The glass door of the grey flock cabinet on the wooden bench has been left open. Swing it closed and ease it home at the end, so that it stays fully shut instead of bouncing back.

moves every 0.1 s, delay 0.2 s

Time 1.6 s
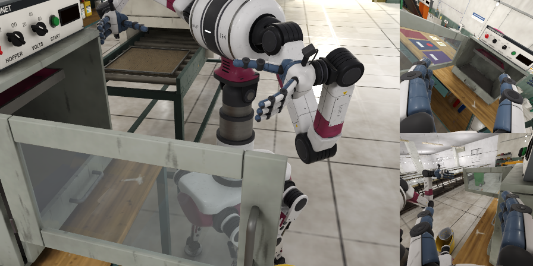C529 R437577565540507409409503460126t500425645i523574647m500574647r477574647e434553693 L532578448404508472471458586126t500576645i523426647m500426647r477426647e590646496

hold
L499497494499501498500
L497493486496502495500
L495488476494504491500
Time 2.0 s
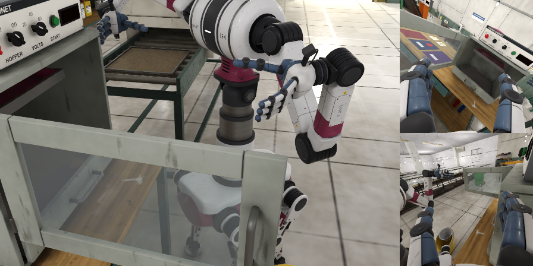C529 R437577565540507409409503460126t500425645i523574647m500574647r477574647e434553693 L531578447404509472471459586126t500576645i523426647m500426647r477426647e591645495

L494484467492506488500
L493481462490506486500
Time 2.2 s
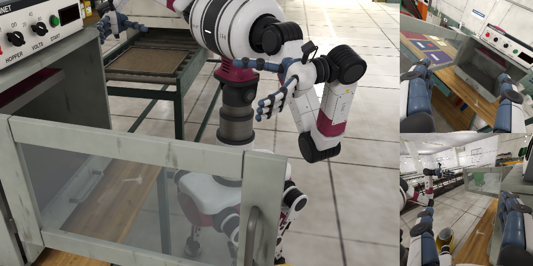C529 R437577565540507409409503460126t500425645i523574647m500574647r477574647e434553693 L530576442404514475471464589126t500576645i523426647m500426647r477426647e593640489

L493481462490506485500
L493481462490506485500
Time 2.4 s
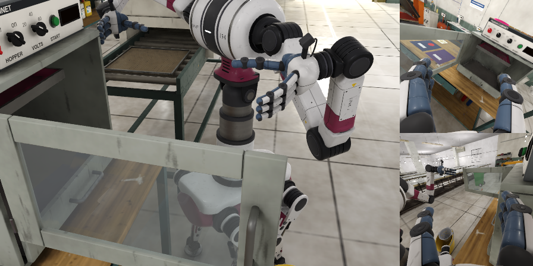C529 R437577565540507409408503460126t500425645i523574647m500574647r477574647e434553693 L529572434405522478473473592126t500576645i523426647m500426647r477426647e596630481

L493482462490506486500
L493484462489506486500
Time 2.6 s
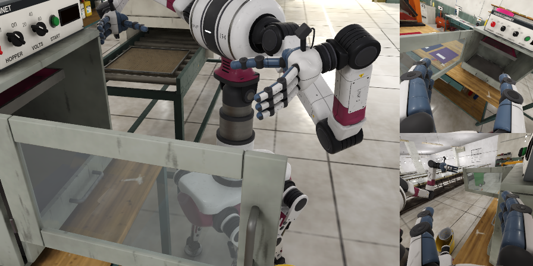C529 R437577565540507409408503460126t500425645i523574647m500574647r477574647e434553693 L528568427407531481475483595126t500576645i523426647m500426647r477426647e600619474

L493486463489506486500e516436484
L494489464490506486500e520429491
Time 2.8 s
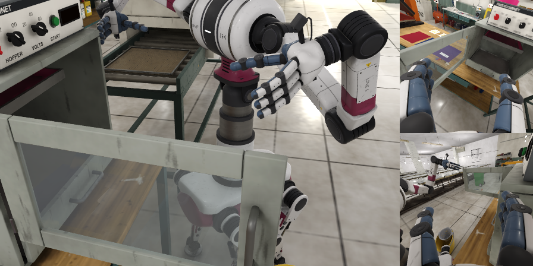C529 R437577565540507409408503460126t500425645i523574647m500574647r477574647e434553693 L526565419409539484479492597126t500576645i523426647m500426647r477426647e602606469

L494491464490506486500e517424497
L495494465489506486500
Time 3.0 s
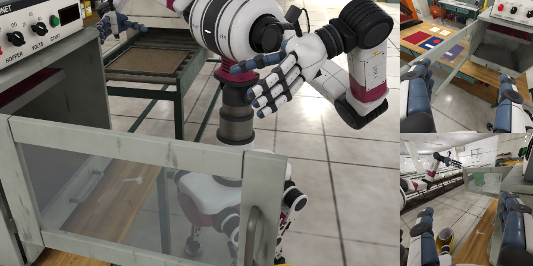C529 R437577565540507409409503460126t500425645i523574647m500574647r477574647e434553693 L525563411413547485484501599126t500576645i523426647m500426647r477426647e606591467

L495497466489506486500e493430499
L494500467489505486500e481443498
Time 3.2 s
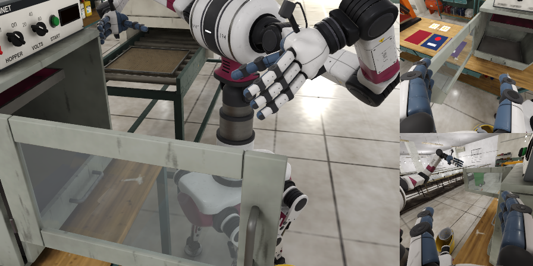C529 R437577565540507409408503460126t500425645i523574647m500574647r477574647e434553693 L524562404418555486489510599126t500576645i523426647m500426647r477426647e608575467

L493504468490506485500e470456496
L494507470490506485500e465469493
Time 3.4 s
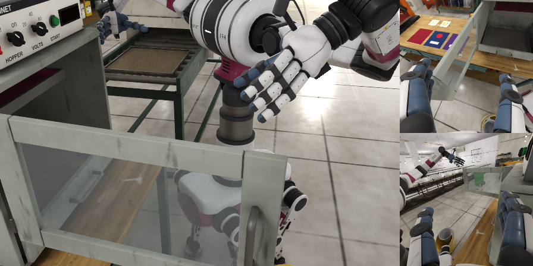C529 R437577565540507409409503460126t500425645i523574647m500574647r477574647e434553693 L523562397423562485495518598126t500576645i523426647m500426647r477426647e604562466

L495511472489506486500e465479491
L496515474489506486500e466488492
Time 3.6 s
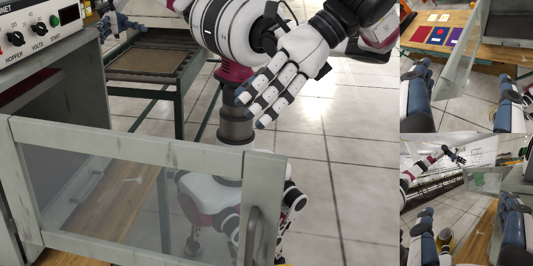C529 R437577565540507409408503460126t500425645i523574647m500574647r477574647e434553693 L523563391430569484502524597126t500576645i523426647m500426647r477426647e597554465

L497518475489507485500e466494493
L497522478490507485500e469500494
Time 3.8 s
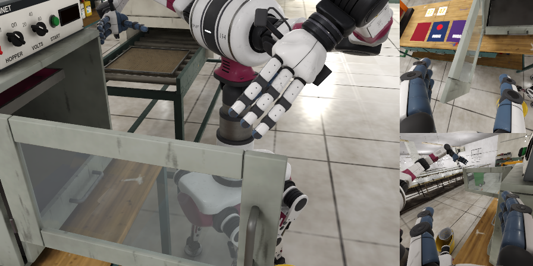C529 R437577565540507409408503460126t500425645i523574647m500574647r477574647e434553693 L522566385436575482510531594126t500576645i523426647m500426647r477426647e590551463

L498525481490506485500
L500529483490506485500
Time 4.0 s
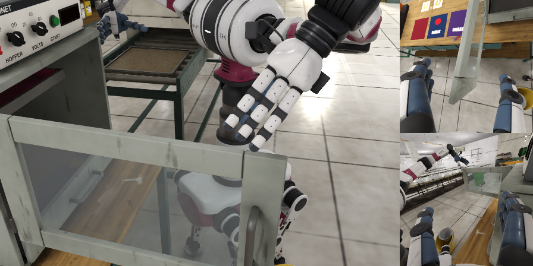C529 R437577565540507409408503460126t500425645i523574647m500574647r477574647e434553693 L521570380443580480519536591126t500576645i523426647m500426647r477426647e582551461

L501531486489506486500
L502529490491506488500
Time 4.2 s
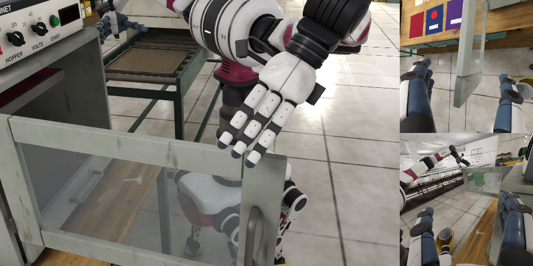C529 R437577565540507409408503460126t500425645i523574647m500574647r477574647e434553693 L522576377452584476527540588126t500576645i523426647m500426647r477426647e578551461

L503524494493504490500
L501516497495503493500
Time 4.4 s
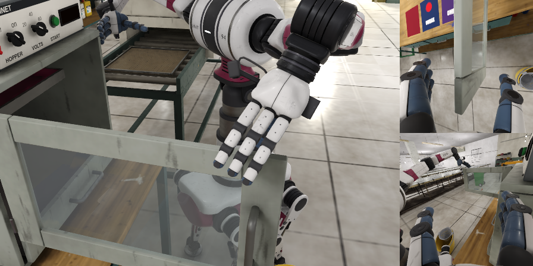C529 R437577565540507409409503460126t500425645i523574647m500574647r477574647e434553693 L522583374458587473535543583126t500576645i523426647m500426647r477426647e579553460

L500508499
hold
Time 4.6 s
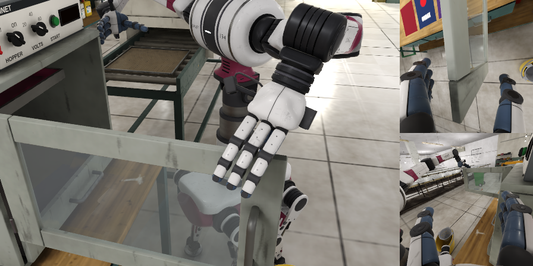C529 R437577565540507409409503460126t500425645i523574647m500574647r477574647e434553693 L523587374463588470539544581126t500576645i523426647m500426647r477426647e579554460

hold
L501499501
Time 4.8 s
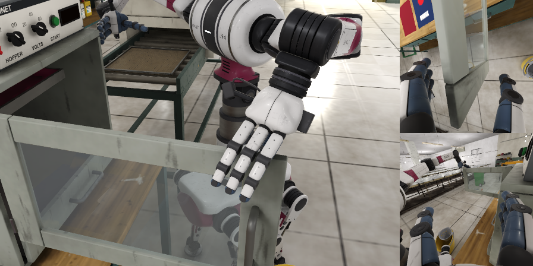C529 R437577565540507409409503460126t500425645i523574647m500574647r477574647e434553693 L523587373463588470540544580126t500576645i523426647m500426647r477426647e579554460

L505499507500501500500
L509500515500502500500
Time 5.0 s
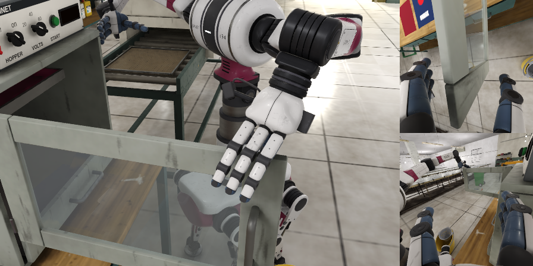C529 R437577565540507409409503460126t500425645i523574647m500574647r477574647e434553693 L523587374463588470540544580126t500576645i523426647m500426647r477426647e580554460

L513500521500503500500e532515503
L514500525500504500500
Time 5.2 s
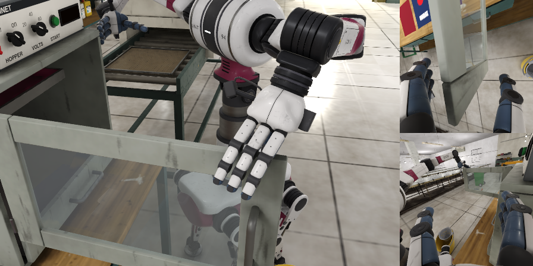C529 R437577565540507409409503460126t500425645i523574647m500574647r477574647e434553693 L524587376463588470541544580126t500576645i523426647m500426647r477426647e585555461

L516500533500506499500
L518501542500507499500
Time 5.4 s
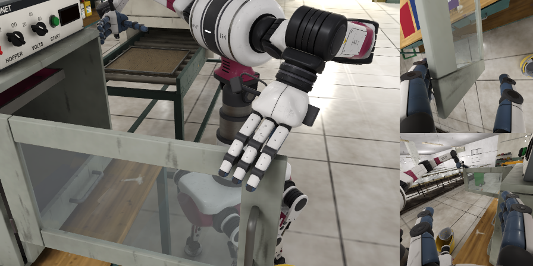C529 R437577565540507409409503460126t500425645i523574647m500574647r477574647e434553693 L527587381462588471543545578126t500576645i523424646m500426647r477426647e592559462

L519501548501508499500
L517501550501508499500i500503501
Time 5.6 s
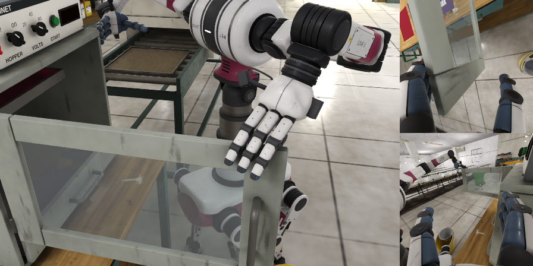C529 R437577565540507409409503460126t500425645i523574647m500574647r477574647e434553693 L531587390461588472547545576126t500576645i523424646m500426647r477426647e600565464

L513501552501509499500
L510500553501509498500
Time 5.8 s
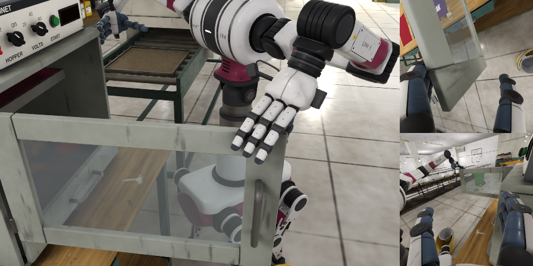C529 R437577565540507409409503460126t500425645i523574647m500574647r477574647e434553693 L534587401460588474551545573126t500576645i523425646m500426647r477426647e607573466

L507500553502509498500
L505499552502508497500
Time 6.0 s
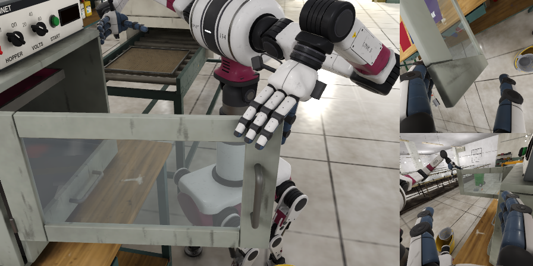C529 R437577565540507409409503460126t500425645i523574647m500574647r477574647e434553693 L536587412459588476556545570126t500576645i523426646m500426647r477426647e611579468

L501499552502509497500i500500501
L498499553502509497500i500499500
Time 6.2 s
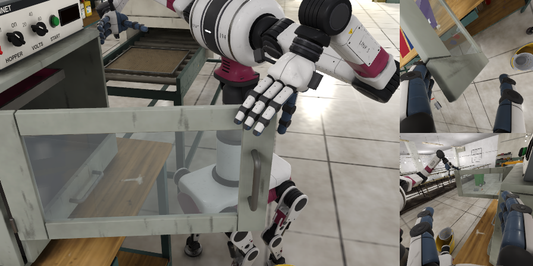C529 R437577565540507409409503460126t500425645i523574647m500574647r477574647e434553693 L537587423459589479560544567126t500576645i523426647m500426647r477426647e613584470

L495499553502509497500
L492499551502509498500i500501500
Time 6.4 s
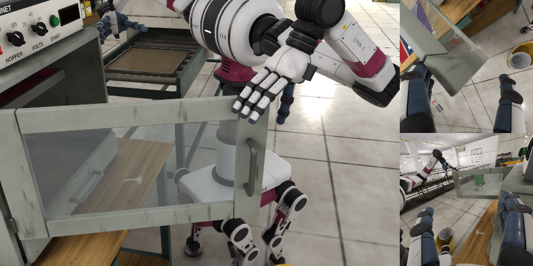C529 R437577565540507409409503460126t500425645i523574647m500574647r477574647e434553693 L537587434460590481565542563126t500576645i523425647m500426647r477426647e614587471

L488499550502509498500
L484500549502509498500
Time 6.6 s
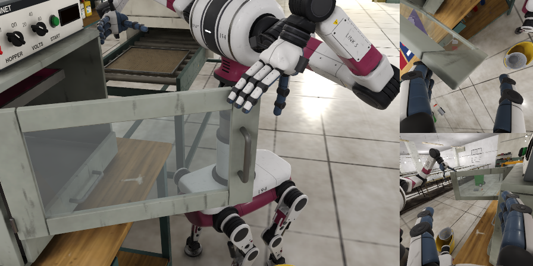C529 R437577565540507409409503460126t500425645i523574647m500574647r477574647e434553693 L535586445460590484569541559126t500576645i523426647m500426647r477426647e615587471

L481500548501509499500
L478500547501509499500
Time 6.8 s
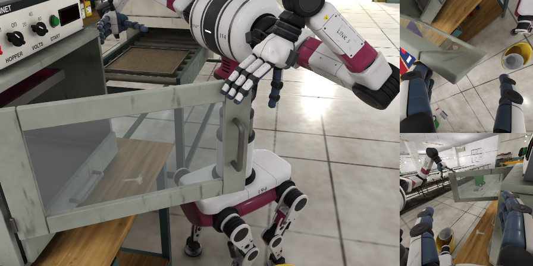C529 R437577565540507409409503460126t500425645i523574647m500574647r477574647e434553693 L532586455460591486573540555126t500576645i523426647m500426647r477426647e614586471

L475500545501509499500
L471500543501509499500
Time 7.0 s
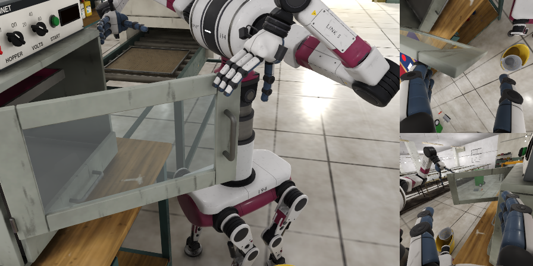C529 R437577565540507409409503460126t500425645i523574647m500574647r477574647e434553693 L528586465460591488577540550126t500576645i523426647m500426647r477426647e613583469

L469500541501509500500
L467500539501509500500
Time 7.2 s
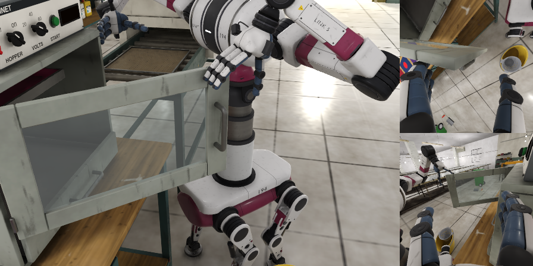C529 R437577565540507409409503460126t500425645i523574647m500574647r477574647e434553693 L522586474460591490580540545126t500576645i523426647m500426647r477426647e610577468

L464500538501509500500
L462500536501509501500
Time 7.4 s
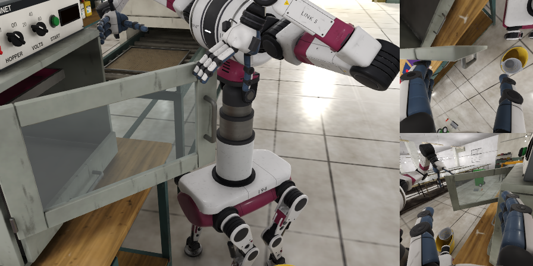C529 R437577565540507409409503460126t500425645i523574647m500574647r477574647e434553693 L515586482460591493583539540126t500576645i523426647m500426647r477426647e606569466

L459500534501509501500
L458500532501509501500
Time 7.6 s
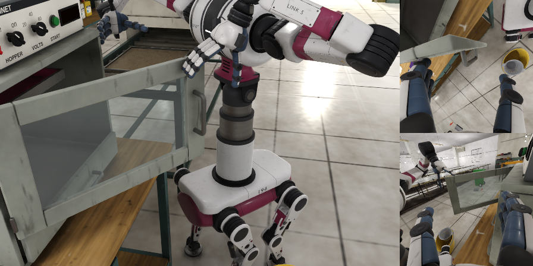C529 R437577565540507409409503460126t500425645i523574647m500574647r477574647e434553693 L507586489460591495585539535126t500576645i523426647m500426647r477426647e601559465

L456500530501509501500e457463500
L455500529500509502500e454468502
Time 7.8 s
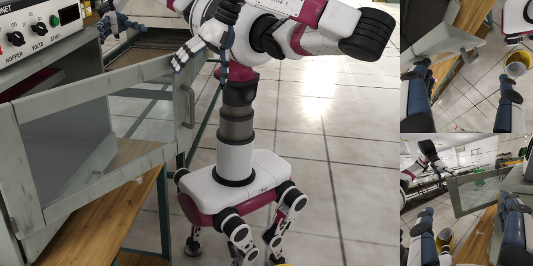C529 R437577565540507409409503460126t500425645i523574647m500574647r477574647e434553693 L499586496460591497587539530126t500576645i523426647m500426647r477426647e593550465

L453500527500509502500
L453500525501509502500
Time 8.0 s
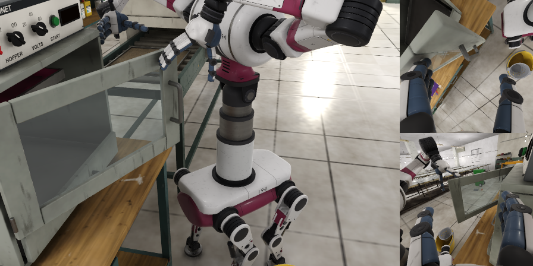C529 R437577565540507409409503460126t500425645i523574647m500574647r477574647e434553693 L489586502459591499588540524126t500576645i523426647m500426647r477426647e583543465

L455501522501508502500
L457501520500508503500
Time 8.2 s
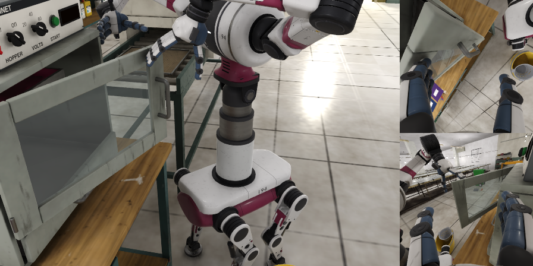C529 R437577565540507409409503460126t500425645i523574647m500574647r477574647e434553693 L480586507458591502590541519126t500576645i523427647m500426647r477426647e573537466

L459501517500507503500
L462501514501506503500
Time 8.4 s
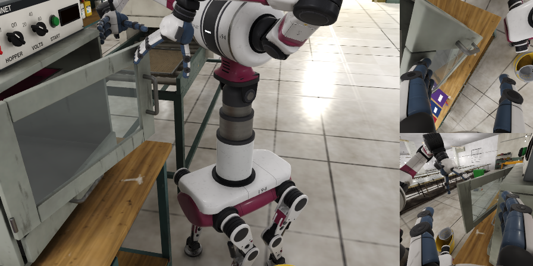C529 R437577565540507409408503460126t500425645i523574647m500574647r477574647e434553693 L471587511457590504590542513126t500576645i523427647m500426647r477426647e564533468

L467501512501505503500
L471501509501504502500
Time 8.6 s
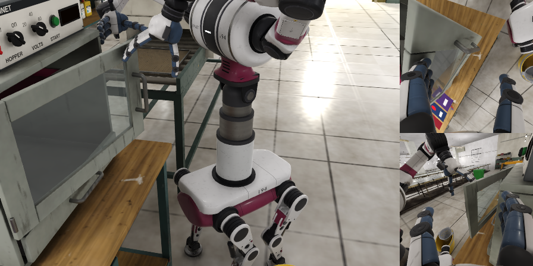C529 R437577565540507409409503460126t500425645i523574647m500574647r477574647e434553693 L463587514456590506590543509126t500576645i523427647m500426647r477426647e557531470

L475500507500504502500
L478500506500503502500
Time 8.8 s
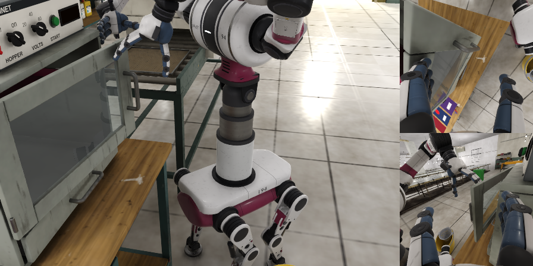C529 R437577565540507409408503460126t500425645i523574647m500574647r477574647e434553693 L457587516456589508590544507126t500576645i523427647m500426647r477426647e551531471

L483500505500503501500e485503502
L488500503
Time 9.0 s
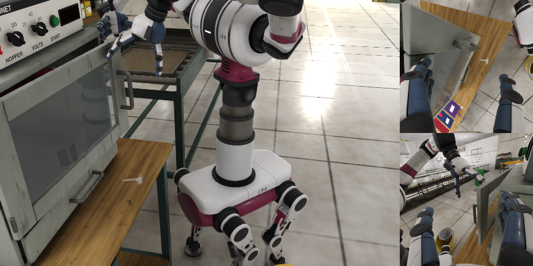C529 R437577565540507409408503460126t500425645i523574647m500574647r477574647e434553693 L453587517455589509589545505126t500576645i523427647m500426647r477426647e547530472

L490500502500501501500
L491500502500501501500
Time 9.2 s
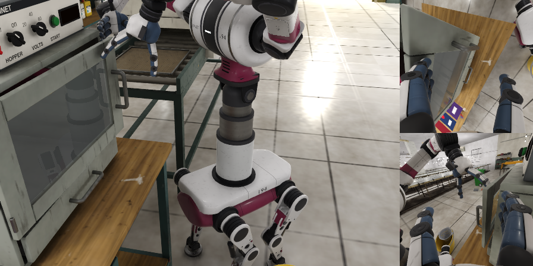C529 R437577565540507409409503460126t500425645i523574647m500574647r477574647e434553693 L450587518455589509589545503126t500576645i523427647m500426647r477426647e545531472

L491501502
L492501502500501500500
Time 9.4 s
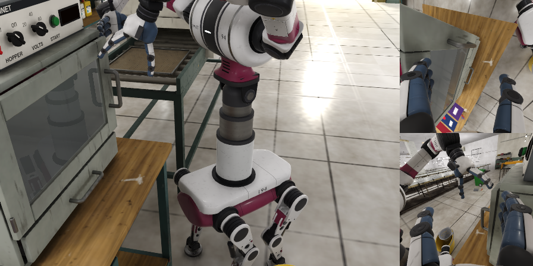C529 R437577565540507409409503460126t500425645i523574647m500574647r477574647e434553693 L448587518455589510589545502126t500576645i523427647m500426647r477426647e543531473

L492500501500502500500
L493499502
